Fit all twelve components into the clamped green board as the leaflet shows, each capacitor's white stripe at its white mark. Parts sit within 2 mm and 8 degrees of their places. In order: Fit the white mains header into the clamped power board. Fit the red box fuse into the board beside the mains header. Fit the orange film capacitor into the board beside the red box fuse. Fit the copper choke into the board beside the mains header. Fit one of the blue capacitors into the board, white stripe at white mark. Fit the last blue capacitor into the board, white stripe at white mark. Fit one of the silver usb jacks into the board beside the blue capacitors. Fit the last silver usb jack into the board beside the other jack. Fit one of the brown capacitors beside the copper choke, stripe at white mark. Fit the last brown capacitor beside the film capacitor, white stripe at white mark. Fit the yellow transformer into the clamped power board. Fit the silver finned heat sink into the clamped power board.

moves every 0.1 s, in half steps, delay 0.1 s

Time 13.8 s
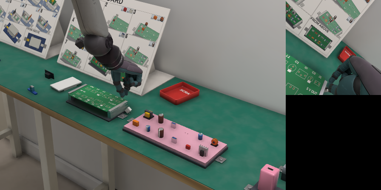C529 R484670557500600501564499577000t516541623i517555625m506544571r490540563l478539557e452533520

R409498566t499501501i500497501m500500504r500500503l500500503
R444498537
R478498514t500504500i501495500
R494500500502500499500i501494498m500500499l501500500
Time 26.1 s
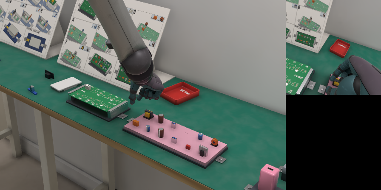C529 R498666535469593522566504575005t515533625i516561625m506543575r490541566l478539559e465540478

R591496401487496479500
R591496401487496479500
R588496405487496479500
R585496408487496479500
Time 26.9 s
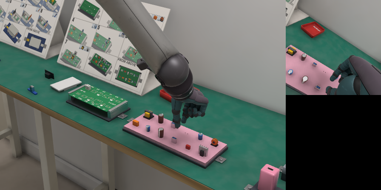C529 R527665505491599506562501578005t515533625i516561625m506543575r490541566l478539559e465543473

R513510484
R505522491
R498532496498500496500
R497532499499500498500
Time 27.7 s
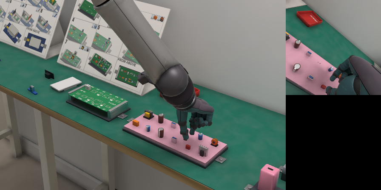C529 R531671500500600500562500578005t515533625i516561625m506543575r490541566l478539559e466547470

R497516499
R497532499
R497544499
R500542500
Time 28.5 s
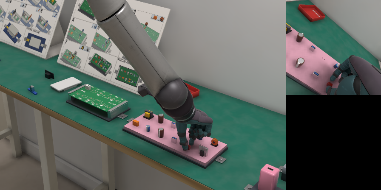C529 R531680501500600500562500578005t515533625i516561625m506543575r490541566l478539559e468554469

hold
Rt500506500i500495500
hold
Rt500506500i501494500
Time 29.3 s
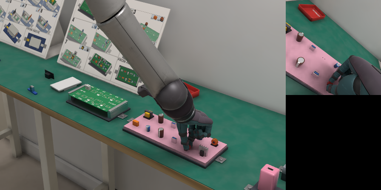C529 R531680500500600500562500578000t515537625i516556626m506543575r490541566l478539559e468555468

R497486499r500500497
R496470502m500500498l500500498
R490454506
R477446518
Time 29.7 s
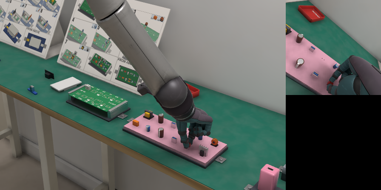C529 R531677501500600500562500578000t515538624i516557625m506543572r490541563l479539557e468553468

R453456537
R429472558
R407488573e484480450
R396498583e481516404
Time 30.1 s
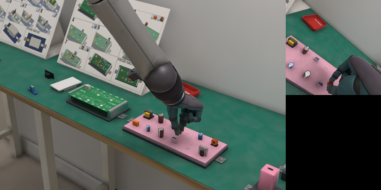C529 R525671506500600500563500578000t515538624i516557625m506543571r490541563l479539557e465545468

R390500585501500502500e477570358
R392498584e474612348
R395494585500502500500e474626374
R398490588
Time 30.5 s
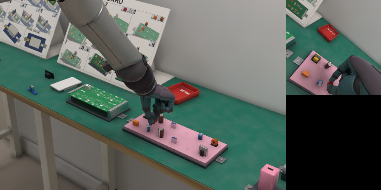C529 R506672521499600500563501578000t515538624i516557625m506543571r490541563l479539557e462553448

R397492591501504497500
R395494591
R393496590502504499500
R391496591
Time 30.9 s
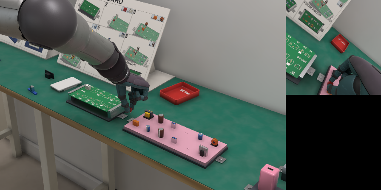C529 R489671536500600500564500577000t515538624i516557625m506543571r490541563l479539557e460572438

R389498592500504500500
R388498590
R388498590e530552587
R390500589e530544598
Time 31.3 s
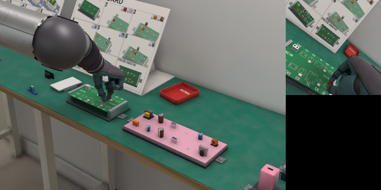C529 R473671549500600500565500576000t515538624i516557625m506543571r490541563l479539557e462585444

R395500585500502500500
R401502580
R420506564
R442512544
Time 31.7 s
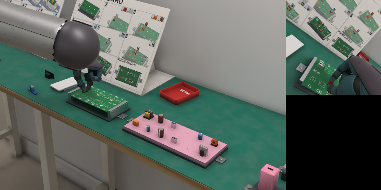C529 R454671565500600500566500575000t515538624i516557625m506543571r490541563l479539557e467593461

R467514525
R482514510
hold
hold
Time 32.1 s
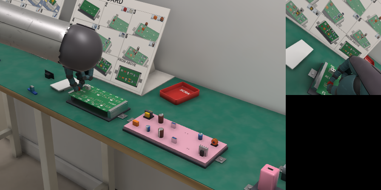C529 R448673570500600500566500575000t515538624i516557625m506543571r490541563l479539557e467598469

hold
hold
Rt501503499m500500499
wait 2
R499502498
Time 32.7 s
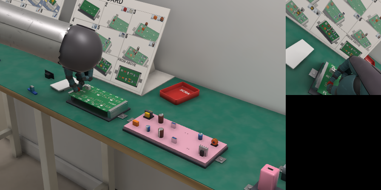C529 R448674570500600500566500575000t515538624i516557625m506544571r490541563l479539557e467598469

R499506498
R498508496
R498510496
hold
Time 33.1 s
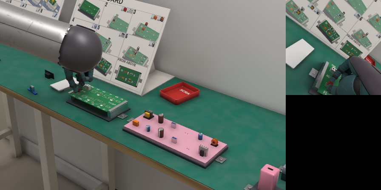C529 R448674570500600500566500575000t515538624i516557625m506544570r490541563l479539557e467599469

hold
hold
hold
R497500499500496500500
R497502499500494500500t501502500i500498500
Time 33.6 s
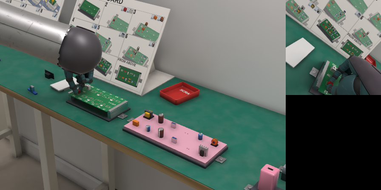C529 R448675570500600500566500575000t515538624i516557625m506544570r490541563l479539557e467599469

Rt500501500i500499500
Rt500499500i500501500
Rt500497500i500503500
Rt500497500i500504500
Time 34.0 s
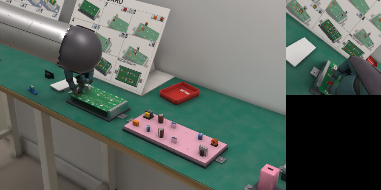C529 R448676570500600500564501577000t515537625i516557626m507543570r490541563l479539557e467599469

hold
hold
hold
hold
R499486498
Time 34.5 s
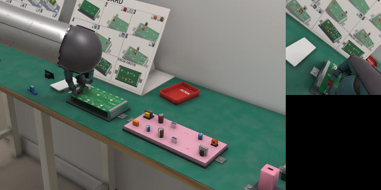C529 R448676570500600500564500577003t515534625i516561626m507543570r490541563l479539557e467599469

R499474498
R502466495t500499500m500500501r500500501l500500501
R510466487t500498500i499501500m500500502r500500502l500500502
R528474473
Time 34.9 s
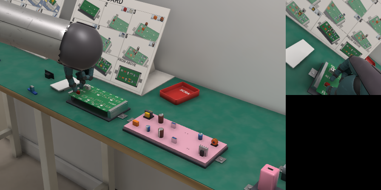C529 R449673570500600500564500577003t515534625i516561626m507543570r490541563l479539557e467597469

R551484455502498499500t500498500m500500502r500500502l500500502
R574494434m500500502
R590498419e481452404
R599498411e477446403
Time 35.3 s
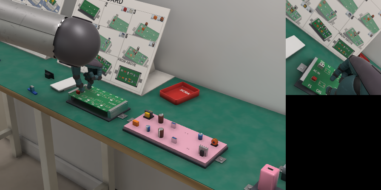C529 R458670562500600500563500577006t515532625i515562626m507543573r491541565l479539559e467591460

R604498407e475440413
R604498407500498500500e475432424
R604498407e476428436
R603498409
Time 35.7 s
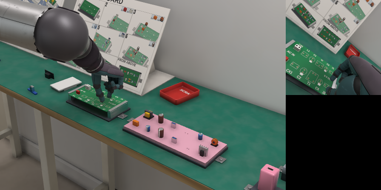C529 R475670547500600500563500578006t515532625i515562626m507543574r490541566l479539560e463581445

R602500412
R589502422
R571504438
R546506459
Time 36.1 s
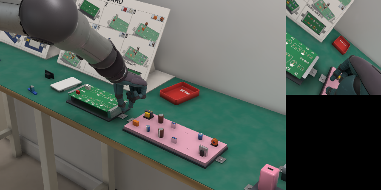C529 R491670533500600500563500578006t515532625i515562626m507543574r490541566l479539560e460570439

R525506477
hold
hold
hold
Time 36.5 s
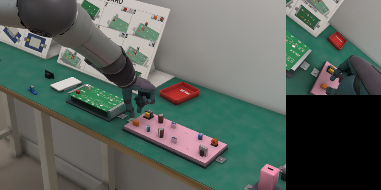C529 R496671529500600500563500578006t515532625i515562626m507543574r490541566l479539560e460566438

hold
R498514501
R498530501
R497540499
R499538498
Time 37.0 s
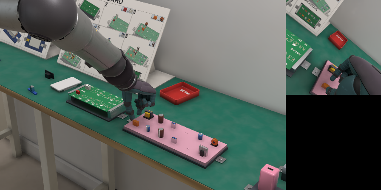C529 R496673529500600500563500578006t515532625i515562626m507543574r490541566l479539560e460568438

R499530498
R499520498
hold
hold
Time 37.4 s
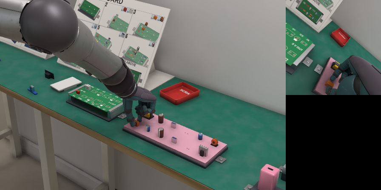C529 R496679529500600500563500578006t515532625i515562626m507543574r490541566l479539560e460574438

hold
Rt500506500i501494500
hold
Rt500506500i501494500
Rt500504500i500495500
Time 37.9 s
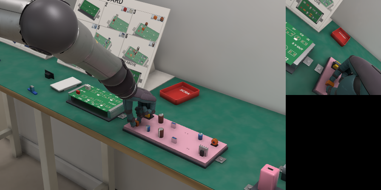C529 R496679529500600500563500578000t515535625i516558626m507543574r490541566l479539560e460575438

Rt500503499i500496499m500500499l500500499
R498500501m500500498r500500498l500500498
R498498501
R498486501m500500498r499500498
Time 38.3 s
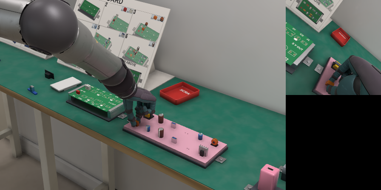C529 R496679529500600500563500578000t515536625i516557626m507543573r491541565l478539559e460574438

R496470502
R488450507
R476438516
R453446537m500500499r500500499l501501499
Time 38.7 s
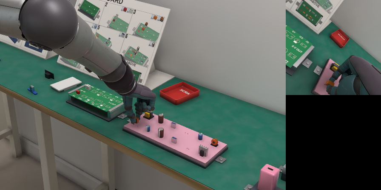C529 R495676530500600500563500578000t515536625i516557626m507543571r490540563l478539558e460571438

R431464557
R411484576502502499500
R399492585e516572532
R394496590501504497500e522574547
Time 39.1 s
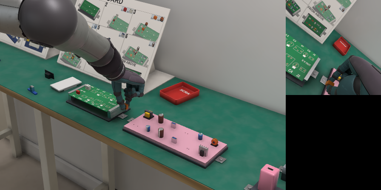C529 R488669536500600500563500578000t515536625i516557626m507544570r490540563l479540557e460572438

R393498590
R391500591
R394504590502502499500
R407512578
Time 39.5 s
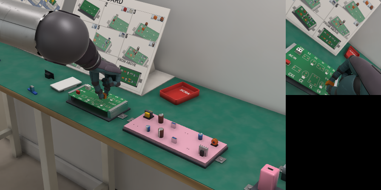C529 R469669553501600501564499577000t515536625i516557626m507544570r490540563l479540557e464584448

R424520562502502499500
R447522539
R470520521
R486512508
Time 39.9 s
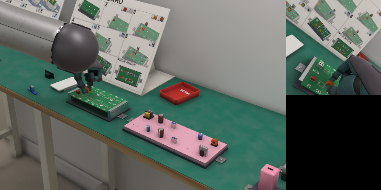C529 R456671564501600501565498576000t515536625i516557626m507544570r490540563l479540557e466595460

hold
hold
hold
hold
hold
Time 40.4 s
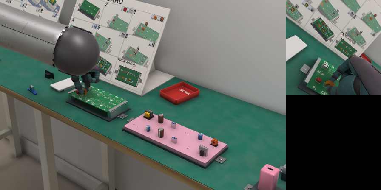C529 R454673566501600502565498576000t515536625i516557626m507544570r490540563l479540557e466597462

hold
R499502498500502500500
R499504498
R499508498
R499510498
hold
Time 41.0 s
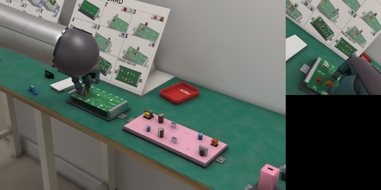C529 R454674566501600501566498575000t515536625i516557626m507544570r490540563l479540557e466597462

hold
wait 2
R498500496
R498502496500502500500t501503499i500498499
Rt500501500i500499500
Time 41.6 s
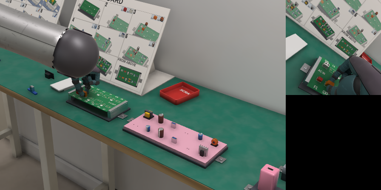C529 R454675566501600501566498575000t515536625i516557626m507544570r490540563l479540557e466598462

Rt500499500i500501500
Rt500496500i500503500
Rt500494500i499505500
hold
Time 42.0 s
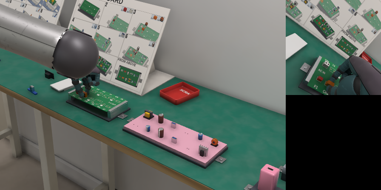C529 R454675565501600501566498575001t515534625i516558626m507543570r490540563l479540557e466598462

Rt500499500i499503500m500500502r500500501l500500501
Rr500500502l500500502
R497496499i500500499m500500502
R497486499m500500502r500500502
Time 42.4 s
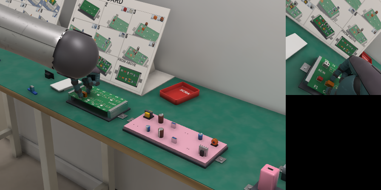C529 R454675565501600501566498575007t515531625i515562626m507543572r490540564l479540557e466598462

R499474498l500499501
R508468492r500500501
R522468484i500501500
R549478467
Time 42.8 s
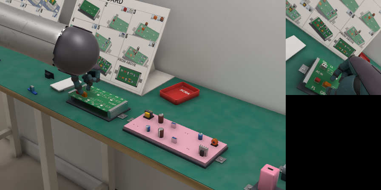C529 R455672565501600501566498575006t515532625i515562625m507544574r490540565l478539559e466596462

R575488451
R597496436500498500500
R609498429
R614498424
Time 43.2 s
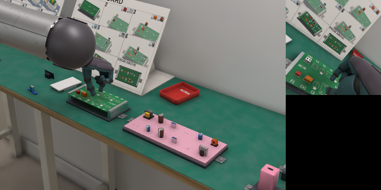C529 R465670559501600501566498575007t515532625i515562625m507544574r490540566l478539559e465589454

R617498423
R619498422500498500500
R619498422
R617498423500498500500
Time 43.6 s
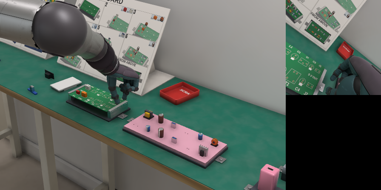C529 R487670545501600501565499576007t515532625i515562625m507544574r490540566l478539559e463578444

R615498424500498500500
R606496432500498500500
R594498439500498500500
R584500447
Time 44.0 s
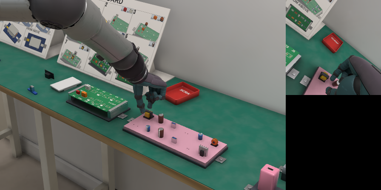C529 R503670534500600501564499577007t515532625i515562625m507544574r490540566l478539559e463565445

R578496452e518384653
R575492456e513402661
R568488461e507436636
R569492454500498500500e507478599
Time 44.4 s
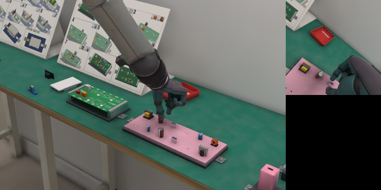C529 R517671526500600501564499577007t515532625i515562625m507544574r490540566l478539559e466547465

R585496443e508506577
R600498432e514532559
R611500428498498501500e516552543
R607500429
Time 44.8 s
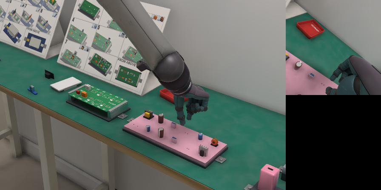C529 R533670516500600501563499578007t515532625i515562625m507544574r490540566l478539559e467546479

R593504437
R569506452
R542506470
R522504484
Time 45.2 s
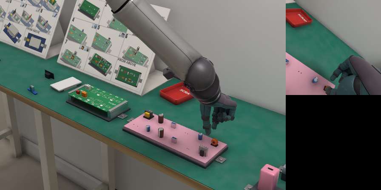C529 R548671506499600500562500578007t515532625i515562625m507544574r490540566l478539559e470557483

hold
hold
hold
R498514496
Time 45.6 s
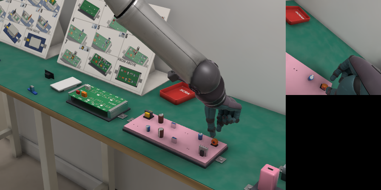C529 R550671505500600500562500578007t515532625i515562625m507544574r490540566l478539559e470560483

R498528496
R497538497
R497538499
R497528499
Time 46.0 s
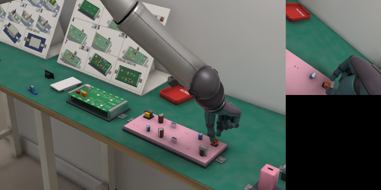C529 R550676505500600500562500578007t515532625i515562625m507544574r490540566l478539559e471563483

R497518499
R499508498
hold
hold
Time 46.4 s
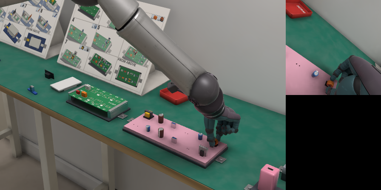C529 R550679505500600500562500578007t515532625i515562625m507544574r490540566l478539559e471566482

Rt500506499i500496500
hold
Rt500506500i500496500
Rt500504500i500495500
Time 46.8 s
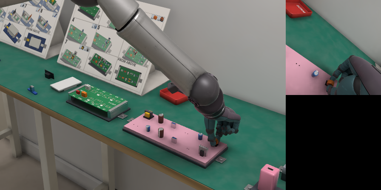C529 R550679505500600500562500578002t515535624i516560625m507544574r490540566l478539559e471567482

Rt500501499i500498499
Ri500498499m500500499r500500499l501500499
R497498499m500500498r500500498l501500498
R497484499t501504499i501497499m500500497
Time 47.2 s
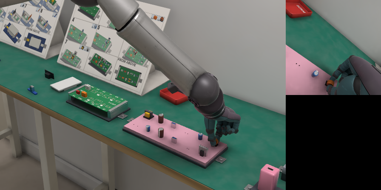C529 R550679505500600500562500578000t515536624i516558625m507544573r490540565l479539559e471567482

R496470502r500500498
R486452508
R471444519e491434504
R447454539e486424502
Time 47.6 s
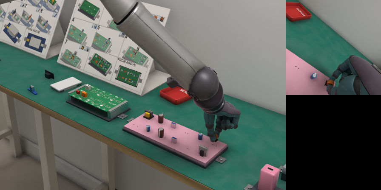C529 R549674505500600500562500578000t515536624i516558625m507544571r490540563l479539557e471563483

R422472557
R401488574500500500500
R389494583
R383498588500502500500e486454471
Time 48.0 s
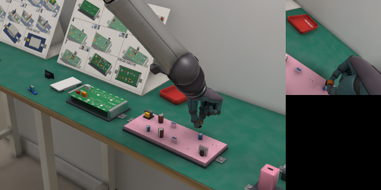C529 R539670513500600500563500578000t515536624i516558625m507544571r490540563l479539557e468550483

R384500585e491478437
R392502578
R403502569501500502500e498560360
R410498564e495588359
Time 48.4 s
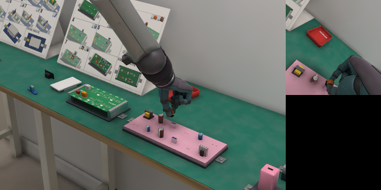C529 R521670528501600500564500577000t515536624i516558625m507544571r490540563l479539557e466545474

R407494569e493608379
R399490579e495600426
R391492587503502497500e500596463
R388494590e505582491
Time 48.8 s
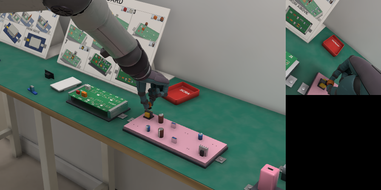C529 R503670541500600500563500577000t515536624i516558625m507544571r490540563l479539557e466561453

R385496589e508580514
R385496589e513568536
R383498588e515564550
R384496590
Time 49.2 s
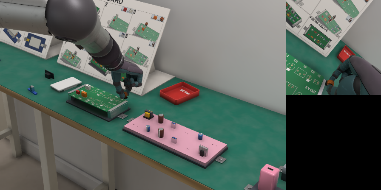C529 R484670556501600501564499577000t515537624i516558625m507544571r490540563l479539557e467575453

R386500585
R396502578
R417508561
R440512543502502499500
